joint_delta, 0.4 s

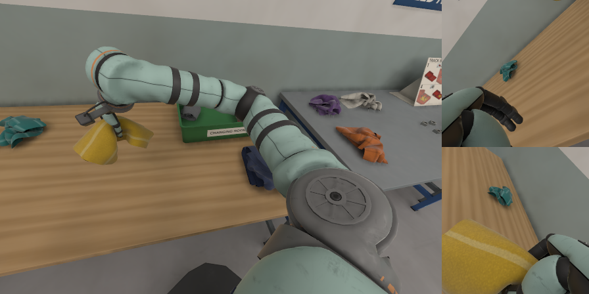R joints 78 51 -48 110 92 -109 94, 540 -114 235, 0 1 -100, 99 14 0, 1, tips 12 28 105, 18 42 105, 4 43 106. L joints 22 49 -3 143 77 -114 74, 423 238 165, 17 -3 -99, -97 17 -17, 34, tips 13 -16 104, 17 -62 105, 3 -63 105. Torso joints 225. Base. Head -44 40. Camera 130 -61 550, 45 -53 -72, -69 -72 10

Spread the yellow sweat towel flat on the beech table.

R500499500498500500499499t502515495i498491496m500494497 L500499500499500501499501t501500499i500500500m500500500 B508617405
